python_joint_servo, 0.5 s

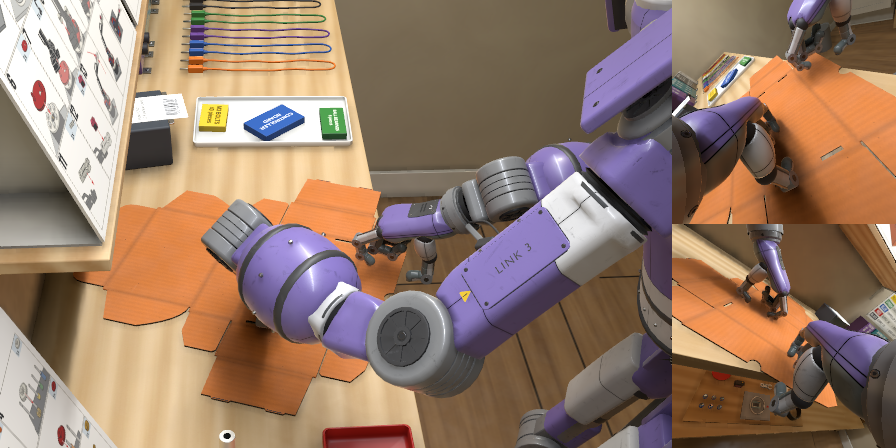R joints 2 13 -38 123 -33 -64 44, 338 -47 9, 21 0 -98, 98 0 21, 29, tips 16 16 107, 16 78 108, 6 44 74, -10 40 66. L joints 58 25 -51 75 74 -67 -63, 474 55 -2, 2 3 -100, 0 100 3, 29, tips 17 -18 106, 16 -79 105, 6 -44 74, -10 -40 66. Torso joints 482. Base. Camera 176 978 909, 18 -76 -62, -97 -26 4
right.servo_j([0.035, 0.227, -0.659, 2.144, -0.577, -1.113, 0.767])
right.gripper.move(0.029)
right.move_thumb(0.016, 0.016, 0.107)
right.move_index(0.016, 0.078, 0.108)
right.move_middle(0.006, 0.044, 0.074)
right.move_ring(-0.010, 0.040, 0.066)
left.servo_j([1.006, 0.431, -0.891, 1.305, 1.295, -1.171, -1.092])
left.gripper.move(0.029)
left.move_thumb(0.017, -0.018, 0.106)
left.move_index(0.016, -0.079, 0.105)
left.move_middle(0.006, -0.044, 0.074)
left.move_ring(-0.010, -0.040, 0.066)
torso.move(0.482)
base.move(0.000, 0.000, 0.000)

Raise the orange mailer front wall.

right.servo_j([0.052, 0.221, -0.657, 2.139, -0.567, -1.121, 0.758])
right.gripper.move(0.030)
left.servo_j([1.000, 0.422, -0.894, 1.255, 1.297, -1.159, -1.128])
left.gripper.move(0.032)
left.move_thumb(0.015, -0.014, 0.107)
left.move_index(0.015, -0.077, 0.111)
left.move_middle(0.006, -0.044, 0.073)
left.move_ring(-0.010, -0.040, 0.067)
torso.move(0.480)
